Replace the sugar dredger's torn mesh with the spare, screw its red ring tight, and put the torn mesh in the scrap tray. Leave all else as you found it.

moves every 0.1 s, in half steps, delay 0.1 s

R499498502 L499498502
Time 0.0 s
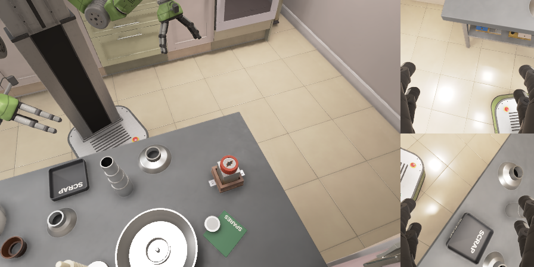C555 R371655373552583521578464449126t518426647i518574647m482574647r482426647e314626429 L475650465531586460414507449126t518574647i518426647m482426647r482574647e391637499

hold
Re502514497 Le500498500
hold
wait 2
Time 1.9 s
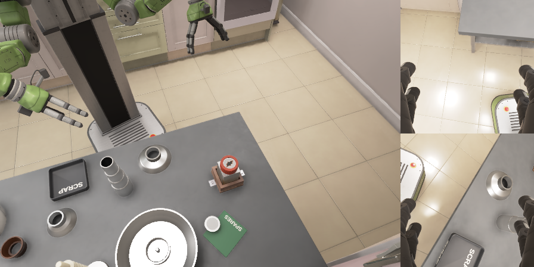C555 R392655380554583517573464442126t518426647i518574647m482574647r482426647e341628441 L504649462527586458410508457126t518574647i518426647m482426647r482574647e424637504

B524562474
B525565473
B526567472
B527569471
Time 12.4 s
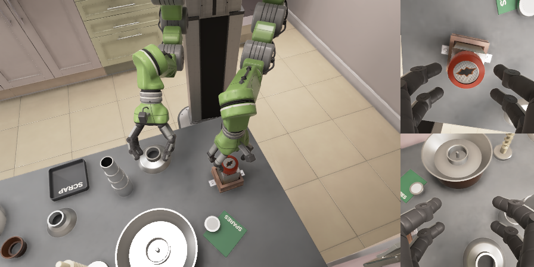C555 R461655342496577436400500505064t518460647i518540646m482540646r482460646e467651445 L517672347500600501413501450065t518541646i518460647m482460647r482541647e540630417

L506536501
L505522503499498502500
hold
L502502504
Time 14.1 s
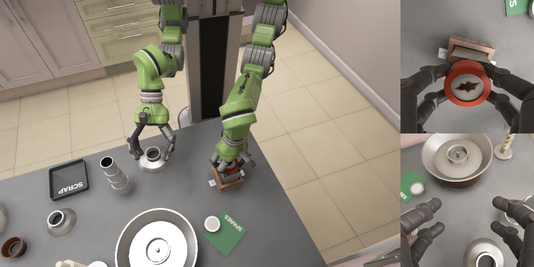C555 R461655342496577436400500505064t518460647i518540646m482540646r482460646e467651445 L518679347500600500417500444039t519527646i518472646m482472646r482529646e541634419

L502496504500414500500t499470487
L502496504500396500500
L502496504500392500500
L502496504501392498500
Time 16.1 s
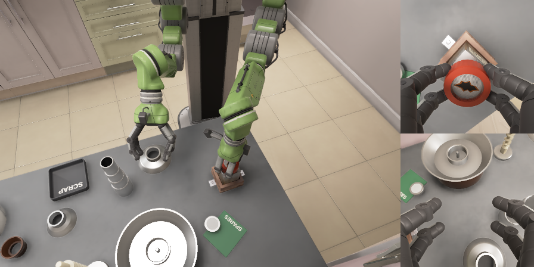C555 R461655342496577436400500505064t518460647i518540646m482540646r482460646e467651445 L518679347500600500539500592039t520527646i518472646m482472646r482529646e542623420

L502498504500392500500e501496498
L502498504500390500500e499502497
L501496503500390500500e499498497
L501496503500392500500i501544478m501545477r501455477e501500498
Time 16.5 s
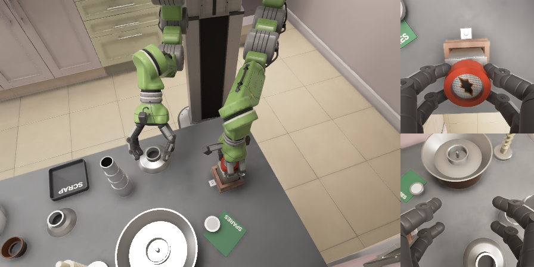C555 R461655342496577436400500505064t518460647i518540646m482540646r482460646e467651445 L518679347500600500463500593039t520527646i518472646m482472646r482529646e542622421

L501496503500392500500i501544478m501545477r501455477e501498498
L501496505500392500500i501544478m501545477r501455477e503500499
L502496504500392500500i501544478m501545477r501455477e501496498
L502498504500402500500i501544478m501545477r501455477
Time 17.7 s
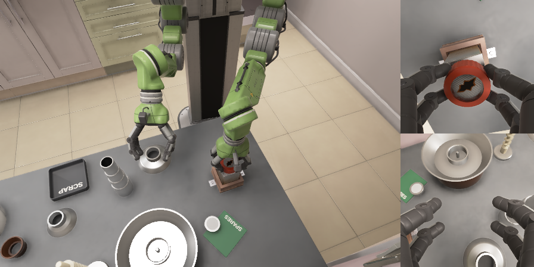C555 R461655342496577436400500505064t518460647i518540646m482540646r482460646e467651445 L518679347500600500400500493039t519527646i518472646m482471646r482529646e542620421

Lt499475490i502536484m502537484r502463484
Lt500490497i501515496m501515496r501485496
Lt500501500i500500501m500500501r500500501
Lt500501500i500499500m500499500r500501500
Lt500501500i500499500m500499500r500501500
Lt500501499i500499499m500499499r500501499
Lt500504500i500496500m500496500r500504500
Lt499506500i500494500m500494500r500506500
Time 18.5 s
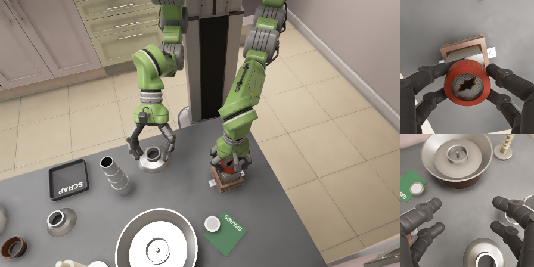C555 R461655342496577436400500505064t518460647i518540646m482540646r482460646e467651445 L518679347500600500400500493047t519531646i518469646m482468646r482532646e542620421

Lt499506501m500495500
Lt499503501i500497500m500498500r500502500
L501498503500502500500i500499500
L501498503500520500500t500499500
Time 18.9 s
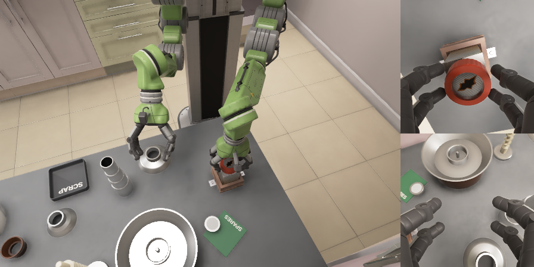C555 R461655342496577436400500505064t518460647i518540646m482540646r482460646e467651445 L518679347500600500400500494058t518537647i518464646m482464646r482537646e542620421

L501498503500544500500
Re499498497 L502498504500574500500e499520497
L502498504499596502500
L502500504499608502500
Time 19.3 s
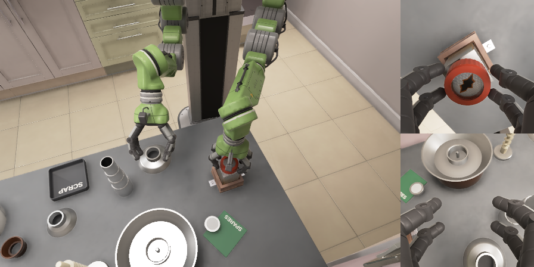C555 R461655342496577436400500505064t518460647i518540646m482540646r482460646e467651445 L518679347500600500405500531057t518536646i518464646m482464646r482537646e542622420

L502496501498610499500
L501498503500610500500
L501498503500612500500
L502498504500612500500
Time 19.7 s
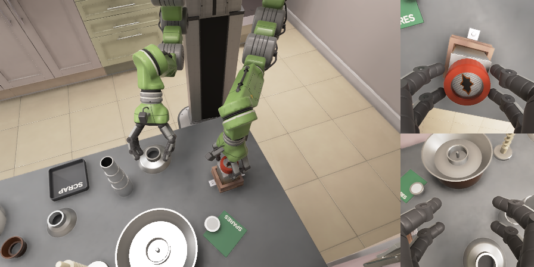C555 R461655342496577436400500505064t518460647i518540646m482540646r482460646e467651446 L518678347500600500455500589057t518536646i518464646m482464646r482537646e542626420

L502498504500612500500
L501498503500610500500
L501498503500612500500
L501500503499612502500
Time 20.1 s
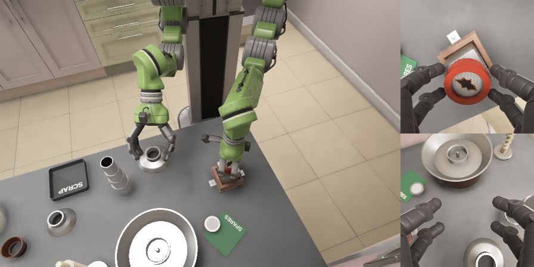C555 R461655342496577436400500505064t518460647i518540646m482540646r482460646e467651446 L518678347500600500532500595057t518536646i518464646m482464646r482537646e542628420

L502498504499612502500
L502498504500610500500
L502498504500610500500
L501498503500612500500
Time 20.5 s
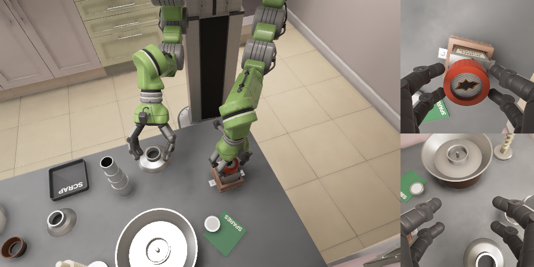C555 R461655342496577436400500505064t518460647i518540646m482540646r482460646e467651446 L518679347500600500590500544057t518536646i518464646m482464646r482537646e542630419

L501498503500612500500
L501498503500612500500
L502498504500612500500
L502498504500610500500
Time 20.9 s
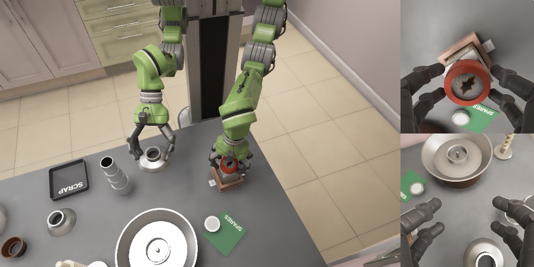C555 R461655342496577436400500505064t518460647i518540646m482540646r482460646e467651446 L518679347500600501594500466057t518536646i518464646m482464646r482537646e541632419

L502498504500610500500
L502498504499612502500
L501498503499612502500
L501498503497610501500
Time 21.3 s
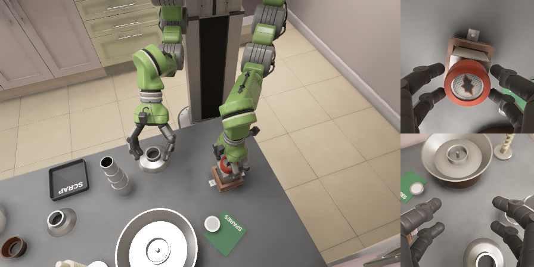C555 R461655342496577436400500505064t518460647i518540646m482540646r482460646e467651446 L518679347500600500542501409057t518536646i518464646m482464646r482537646e541633418

L501498503498610499500
L502498504500612500500
L502498504500610500500
L502498504500592500500
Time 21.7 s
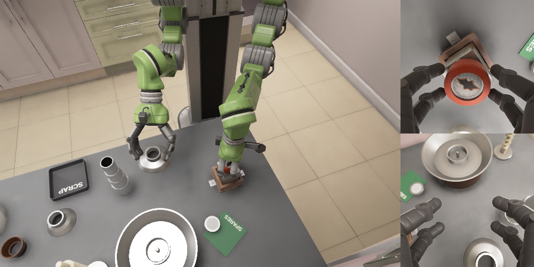C555 R461655342496577436400500505064t518460647i518540646m482540646r482460646e467651446 L518679347500600500465500406057t518536646i518464646m482464646r482537646e541634418

L501498503500568500500
L501498503500538500500
L502498504499516502500
hold
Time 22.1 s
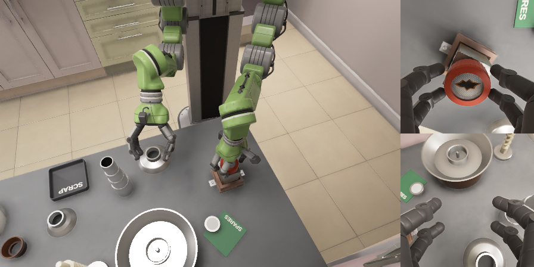C555 R461655342496577436400500505064t518460647i518540646m482540646r482460646e467651446 L518679347500600500430501429057t518536646i518464646m482464646r482537646e541634418

L502498504
Lt500498500i500502500m500502500r500498500
Lt500492500i500508500m500508500r500492500
Lt500488500i500512500m500512500r500488500
Lt500492500i500508500m500508500r500492500
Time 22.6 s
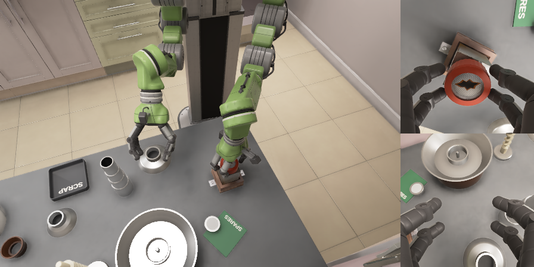C555 R461655342496577436400500505064t518460647i518540646m482540646r482460646e467651446 L518679347500600500429500429052t518534647i518466646m482466646r482534646e541635418

Lt500493498i500511497m500511497r500489497
Lt500480492i500530489m500529489r500471489
Lt500468486i500544478m500544478r500456478
Lt500468485i500545477m500544477r500456477
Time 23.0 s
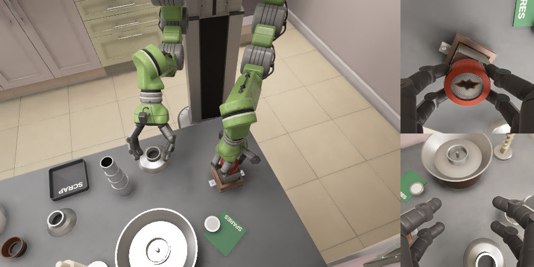C555 R461655342496577436400500505064t518460647i518540646m482540646r482460646e467651446 L518679347500600500429500429042t519529646i518471646m482471646r482529646e541635418

L502496504500496500500i500544478m500544478r500457479
L502496504500480500500t499470487
L501496503500456500500
L501496503500428500500
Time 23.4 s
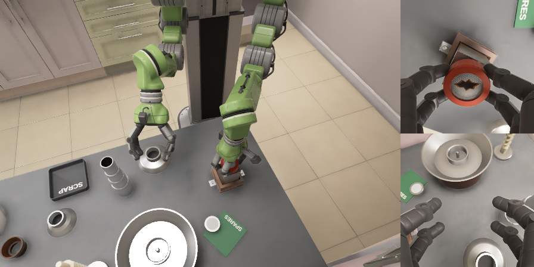C555 R461655342496577436400500505064t518460647i518540646m482540646r482460646e467651446 L518679347500600500433500426040t519527645i518472646m482472646r482528645e541635418

L501496503500404500500
L502496504500394500500
L502496504501390498500
L502496504501390498500
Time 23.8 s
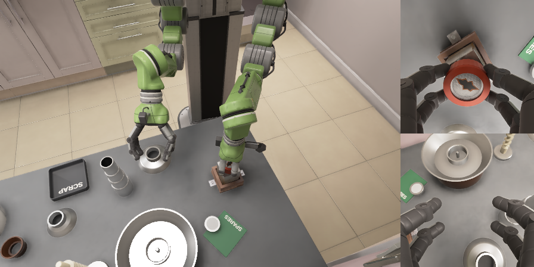C555 R461655342496577436400500505064t518460647i518540646m482540646r482460646e467651446 L518679347500600500488500401040t519527645i518472646m482472646r482527645e541634419

L501496503500390500500
L502498504500390500500
L502498504500390500500
L502496504500390500500
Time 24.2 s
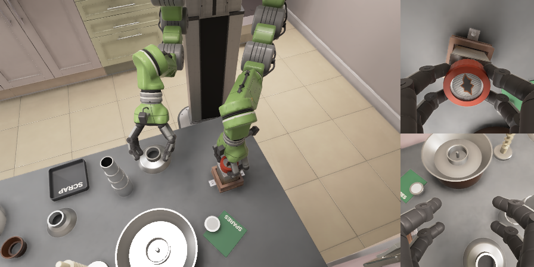C555 R461655342496577436400500505064t518460647i518540646m482540646r482460646e467651446 L518678347500600500562500421040t519527645i518472646m482472646r482527645e542631419

L502496504500390500500
L502496504500390500500
L502496504500392500500
L502496504500390500500
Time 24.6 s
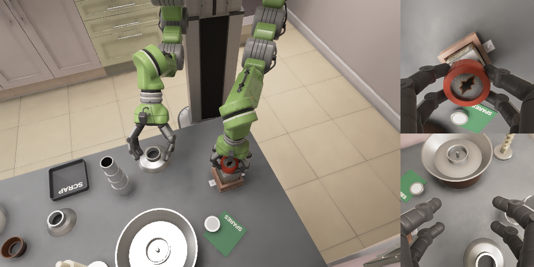C555 R461655342496577436400500505064t518460647i518540646m482540646r482460646e467651446 L518678347500600500599500487040t519527645i518472646m482472646r482527645e542629420

L501496503502390501500
L501496503502390501500
L502496504500390500500
L502496504500390500500
